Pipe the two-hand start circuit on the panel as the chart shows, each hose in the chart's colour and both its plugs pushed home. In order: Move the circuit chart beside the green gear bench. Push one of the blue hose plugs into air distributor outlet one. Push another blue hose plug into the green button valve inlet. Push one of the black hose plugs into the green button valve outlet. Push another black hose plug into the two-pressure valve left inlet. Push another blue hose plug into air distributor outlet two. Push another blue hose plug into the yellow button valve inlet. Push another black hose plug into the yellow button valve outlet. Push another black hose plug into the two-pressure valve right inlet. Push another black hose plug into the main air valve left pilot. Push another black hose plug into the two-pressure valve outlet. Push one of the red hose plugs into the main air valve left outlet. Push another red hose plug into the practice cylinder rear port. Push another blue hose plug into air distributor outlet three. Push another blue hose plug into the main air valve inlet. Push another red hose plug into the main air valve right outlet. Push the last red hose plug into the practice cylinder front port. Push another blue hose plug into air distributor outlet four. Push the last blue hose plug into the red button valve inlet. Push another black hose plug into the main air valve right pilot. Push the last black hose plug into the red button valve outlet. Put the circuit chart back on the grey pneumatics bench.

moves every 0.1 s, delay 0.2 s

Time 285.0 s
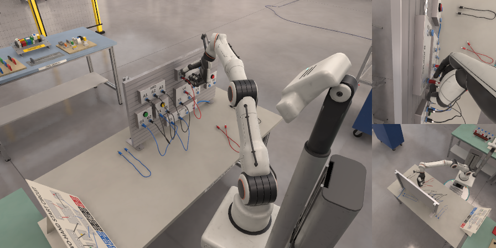C539 R499687581413548490542584534010t525544655i525590657m509561605r486556592l470555585e558639469

R502498498
R508494501
R515490503
R522489499
R526488491500500499500
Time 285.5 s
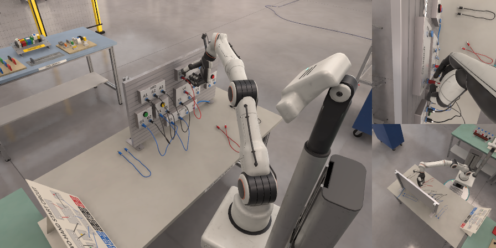C539 R502686582413548490542584534010t525544655i525590657m509561605r486557594l470555585e559640470

R523481477499501495500
R515474463498502490500
R496474453498501486500
R479481450497501484500
R465489451496501484500
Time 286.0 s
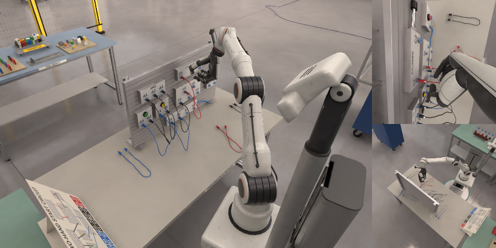C539 R512677571417555491550580532010t525544655i525590657m509561605r486557594l470555585e560627457

R460494453497500485500
R457498456498500486500
R455499457499500487500
R454501457500501488500
R453502457501501489500
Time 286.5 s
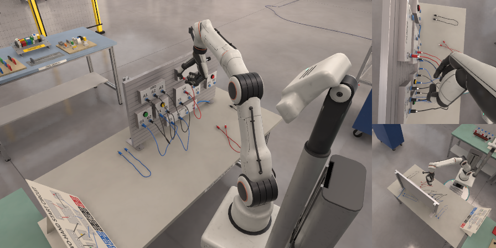C539 R494674547434575492570566527010t525544655i525590657m509561605r486557594l470555585e551618442

R453503457502501490500
R455504459502501491500
R455507459503502491500
R455511460504502492500
R456518463505503492500
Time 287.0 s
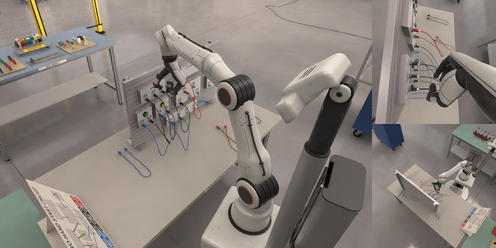C539 R470676525449586497582550527010t525544655i525590657m509561605r486557594l470555585e540617433

R459524466505503492500
R461531470506503493500
R463537473507503493500
R467543476507503492500
R471545479508503493500
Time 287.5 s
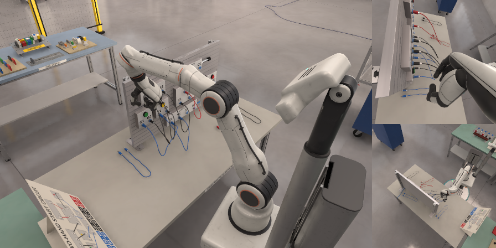C539 R449687509462592508590535526010t525544655i525590657m509561605r486557594l470555585e529621429

R474548480509502493500
R475550480510502493500
R477551481511501494500
R479552481512500495500
R483549483512500497500
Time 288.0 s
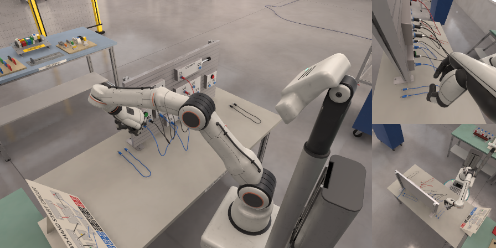C539 R434713498477594525595516525010t525544655i525590657m509561605r486557594l470555585e511632426

R485546484511500497500
R488542485510499498500
R490536487509499499500
R494528490507499500500
R495523492505499500500
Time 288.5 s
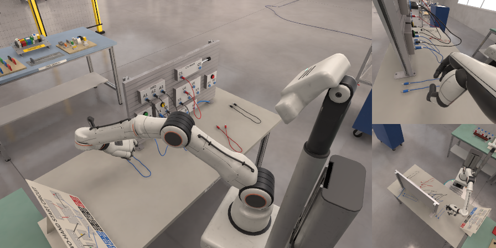C539 R423741489485587547596502527010t524544655i525590657m509561605r486557594l470555585e494649420

R498513496503499500500
hold
hold
hold
hold
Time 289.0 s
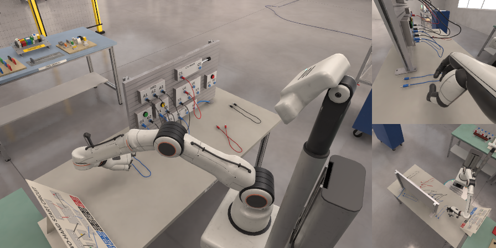C539 R421749487485583553596499528010t524544655i525590657m509561605r486557594l470555585e491654418

R502499501
R502499502
R502499502
hold
hold
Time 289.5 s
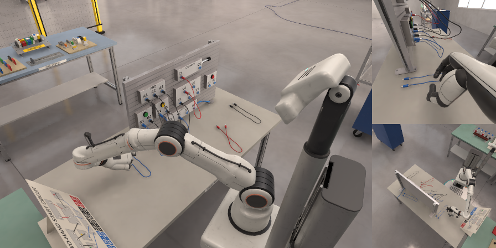C539 R421749487485584553596500528010t524544655i525590657m509561605r486557594l470555585e491653418

B501499500
B508493500
B518483500
B528473500
B534468500
B533470500
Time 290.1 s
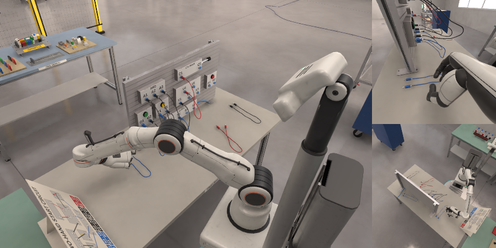C539 R420749494485583553596500528010t524544655i525590657m509561605r486557594l470555585e489653428

B524478500
B512489500
hold
hold
hold
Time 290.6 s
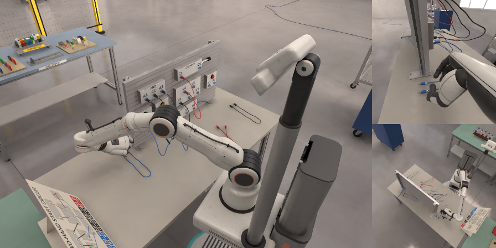C539 R415750511485584552596500528010t524544655i525590657m509561605r486557594l470555585e485653441

hold
hold
hold
hold
R501510499
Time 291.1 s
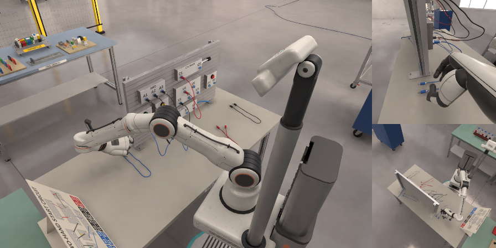C539 R415749510485584553596499528010t524544655i525590657m509561605r486557594l470555585e485653441

R500520498499500501500
R500525499
R501522500
R502520500
R502517500500500500500
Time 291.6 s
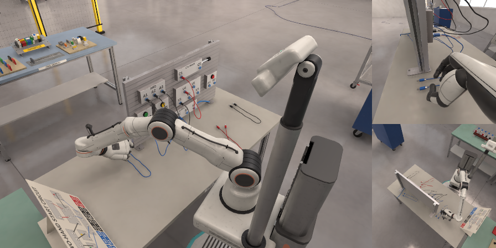C539 R414759509484584552596500528010t524544655i525590657m509561605r486557594l470555585e482658442

R501509500
R501503500
hold
hold
hold
R499503507t500498500i500501500
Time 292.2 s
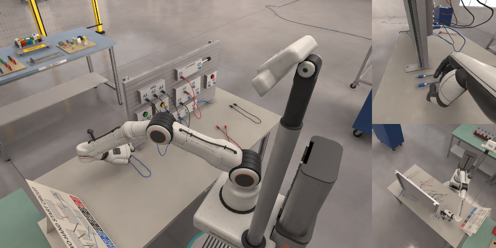C539 R414764509485584552596500528010t524544655i525590657m509561605r486557594l470555585e481661442

R496507514
R495510518
R495509517
R495509517
R495509515
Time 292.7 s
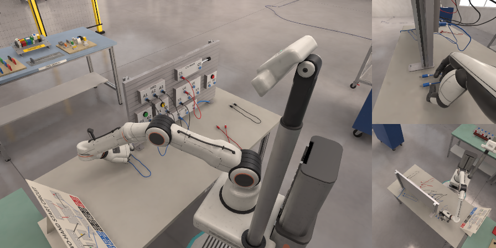C539 R412768515485584552596500528012t524542655i525591657m509561605r486557594l470555585e480666444

R497510509
R500511503
R501509501
R501506500
R501503500
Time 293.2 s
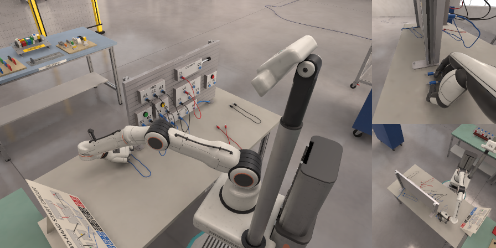C539 R411774520485584552596500528013t524542655i525591657m509561605r486557594l470555585e478675447

R501502500
hold
hold
R502501500t500506500i500495500
hold
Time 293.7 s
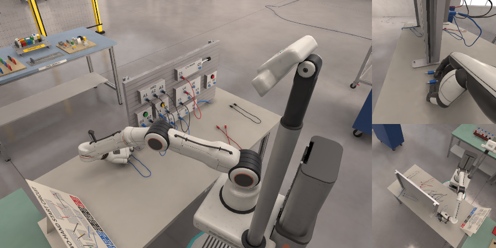C539 R410775520485584552596500528012t524542655i525591657m509561605r486557594l470555585e478676447

Ri501495500
Ri501495500
Rt500501500i501495500
Rt499502500i500495500
Rt499499500i499500500
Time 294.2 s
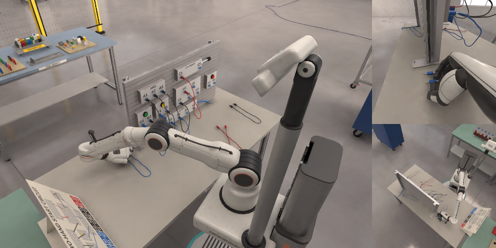C539 R410775520485584552596500528003t525548655i526585657m509561605r486557594l470555585e478676447

Rt500503498i500496498m500500499r500501499l500500499
Rt501507497i502492496m500500496r500500496l501500496
R501501500t501511496i502489495m500500495
R501499500i502490496m500500495r500500496l501501496
R501495500m500500495r500500496l501501496
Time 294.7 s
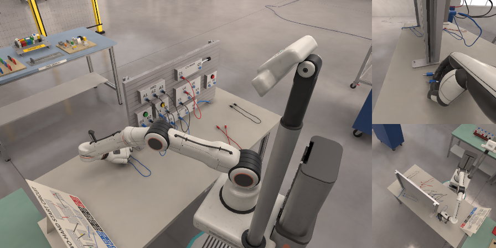C539 R410775520485584552596500528000t525551654i527579655m509561602r486557590l470555582e478676447

R501488500t500509496i501491496m500500496r500500496
R501480500t500506497i500494497m500500496r500501496l501501497
R501481500t500504498i500496498m500500496r500501496l500501497
Rm500500496r499501496l500501497
R502498501m500500496r499501496l500501497
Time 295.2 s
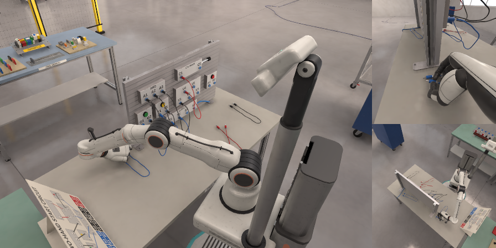C539 R410769520484584552596500528000t525552654i526579656m509561595r487557584l470557576e479671447

Rm500501497l500501497
Ri501496499m500501497r500502498l500501498
Rm500502498l500501499
R501497499r500502499
R502485496499499500500
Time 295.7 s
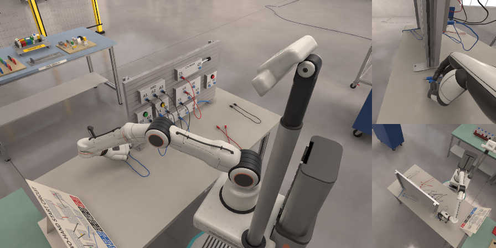C539 R411769520485584552596500528000t525551654i526579656m509563589r486559580l469559573e479671447

R504471492497498500500r499502499
R507459487495497501500i500496498
R510453483495495501500t500505498i500495497
R512450481495495501500t500506497i501494496
R513450481494495501500t501508497i502493496
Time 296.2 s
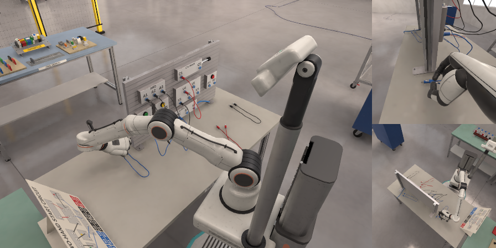C539 R413753515481586547594503533000t525551654i526579656m509564589r486561579l469559572e485654444

R514451481494495501500t501509496i502492496
R515451482495496501500i502491495
R517451482495496502500t500509495
R518451484494495503500t500511495i501490495
R521452485494495504500
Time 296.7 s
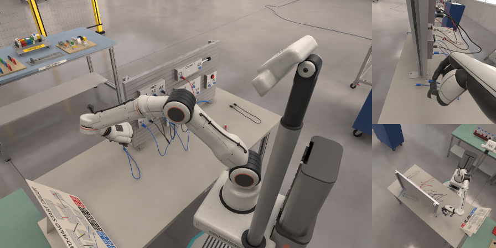C539 R419729505474589537591509541000t525552654i527579656m509564589r486561579l469559572e498635439

R523451487495496504500
R524452488495496504500
R526452490495496505500
R528454492495497506500
R530455495496497506500
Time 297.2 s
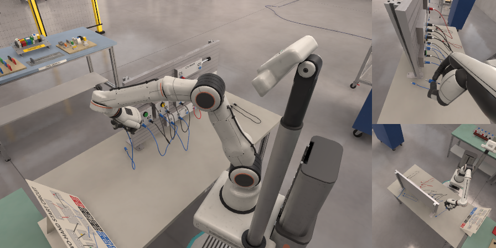C539 R429703497463589526585521548000t525552655i526579657m509564589r486561579l469559572e521617434

R533457498496498506500
R535459501496499506500
R538460505496499506500
R541464508496500506500
R542468513497501506500
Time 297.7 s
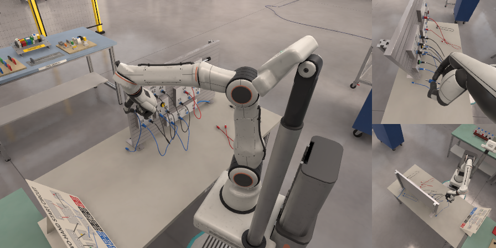C539 R446680495451585518579535550000t525552655i526579657m509564589r486561579l469559572e548608428

R544470517497503505500
R545475520497504504500
R545480522497505504500
R544483525498506504500
R544485527498506503500
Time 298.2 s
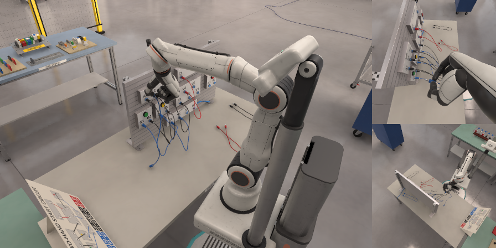C539 R469664503442580514576547545000t525552655i526579657m509564589r486561579l469559572e569607419

R544489529497507502500
R544491531497507502500
R544493532498507503500
R543495532498507502500t500509496
R543497533498507502500t500510496i502489494
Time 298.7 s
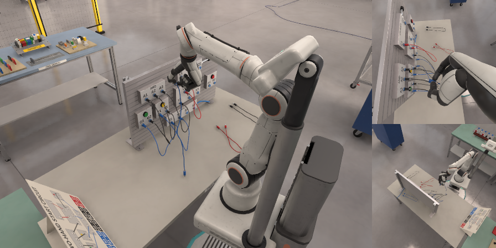C539 R495657519437576517576556533000t525552655i526579657m509564589r486561579l469559572e571608410

R541500534497507502500
R542501534497507502500
R541503534498506502500
R540505535498505503500
R540507536498504503500
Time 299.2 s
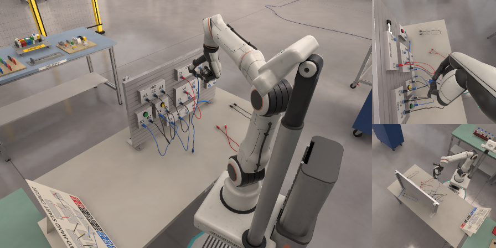C539 R518657538435573520576562521000t525552655i526579657m509564589r486561579l469559572e564607415

R540509536498504504500
R539510536499503504500
R538513535500502504500
R537515535500502504500
R535517535500502504500
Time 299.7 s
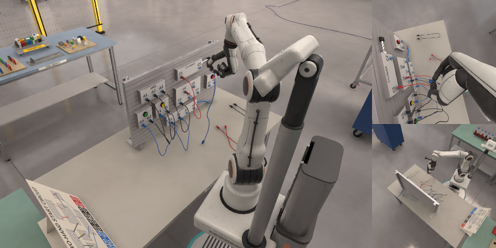C539 R539662557430569519571569515000t525552655i526579657m509564589r486561579l469559572e561607432

R534520536500501505500
R533525536500500505500
R530528534501500505500
R526534533501499505500
R520538529500499505500
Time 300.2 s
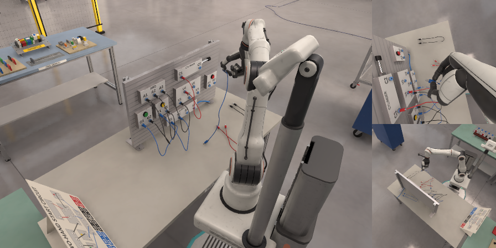C539 R558674577424562518564575514000t525552655i526579657m509564589r486561579l469559572e566612453

R513545524499498506500
R505550518498497506500
R496552512497496506500
R488552505497496506500
R482551500497495506500
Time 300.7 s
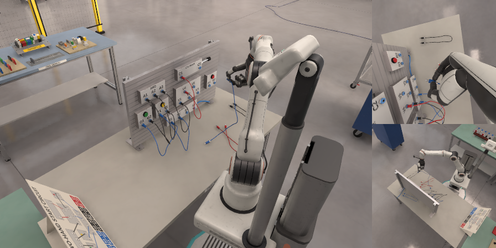C539 R564695588417555511556582514000t525552655i526579657m509564589r486561579l469559572e572620469

R478550496497495506500
R474548493497495505500
R472546491497495505500
R469545489497495505500
R468543488497495505500
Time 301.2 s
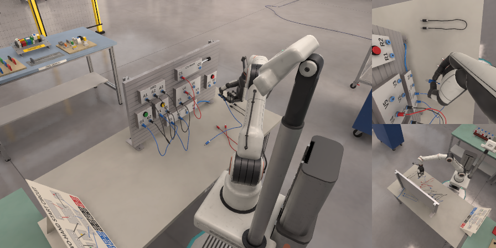C539 R551724586410544497543589514000t525552655i526579657m509564589r486561579l469559572e574630483

R466541488497494504500
R465540488497494504500
R462539488498494504500
R462535490499495503500
R461528497501495502500
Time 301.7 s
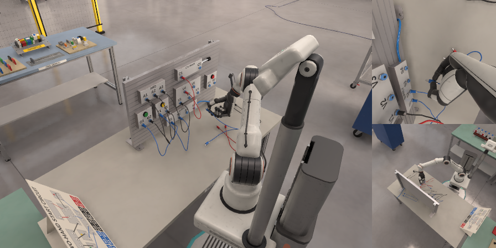C539 R535745580408536485534593513000t525552655i526579657m509564589r486561579l469559572e571638490

R463519505502495502500
R470509511
R478503514t501511495
R483499514
R486499511
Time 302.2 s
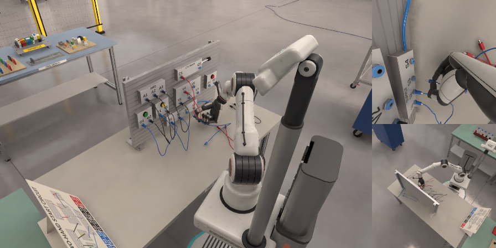C539 R517756582408532478529594516000t525552655i526579657m509564589r486561579l469559572e565647498

R492498506
hold
Rt500509495i502491495
Rt500506497i501494497
Rt500505498i501495498
